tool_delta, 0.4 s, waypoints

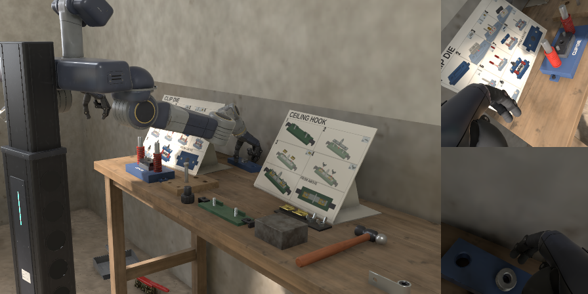R 101 491 1941, -12 98 17, 89 2 46, 67, tips 15 6 124, 24 88 126, 6 88 126, -10 40 66, -22 39 60. L -519 325 2021, 0 100 0, -100 0 0, 46, tips 15 -16 124, 24 -77 125, 6 -77 125, -10 -40 66, -21 -39 60. Base. Camera 526, 0 22 98, 100 0 0

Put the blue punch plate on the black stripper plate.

R500500517498503498499t500500500i500500500m500500500r500500500l501500500 L500500500500500500500t500500500i500500500m500500500r500500500l500500500 B500500500
